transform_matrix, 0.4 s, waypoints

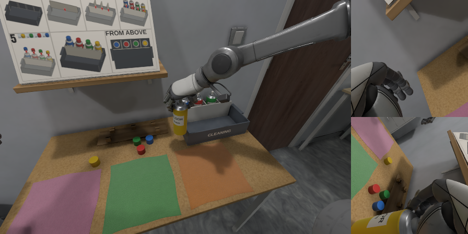R 571 -158 240, 43 -9 -90, 21 98 1, 48, tips 13 19 134, 26 84 136, 7 82 136, -12 76 131. L 489 397 249, -3 14 -99, -99 -15 1, 69, tips 12 -8 134, 25 -93 135, 6 -93 135, -11 -94 131. Base. Head -15 38. Camera 138 -22 548, 76 -20 -62, -26 -97 0
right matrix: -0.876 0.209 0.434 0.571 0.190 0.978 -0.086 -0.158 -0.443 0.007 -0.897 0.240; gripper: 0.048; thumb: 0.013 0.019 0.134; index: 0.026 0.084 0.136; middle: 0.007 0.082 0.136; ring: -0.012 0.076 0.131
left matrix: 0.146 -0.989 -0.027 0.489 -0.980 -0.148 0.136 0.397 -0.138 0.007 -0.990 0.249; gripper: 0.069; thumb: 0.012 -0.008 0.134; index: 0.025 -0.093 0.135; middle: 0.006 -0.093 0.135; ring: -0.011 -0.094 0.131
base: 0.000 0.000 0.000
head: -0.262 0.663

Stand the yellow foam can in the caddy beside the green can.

right matrix: -0.874 0.227 0.430 0.614 0.206 0.974 -0.098 -0.303 -0.440 0.003 -0.898 0.257; gripper: 0.034; thumb: 0.015 0.056 0.123; index: 0.023 0.059 0.130; middle: 0.007 0.069 0.132
left matrix: 0.146 -0.989 -0.027 0.488 -0.980 -0.148 0.136 0.397 -0.139 0.007 -0.990 0.249
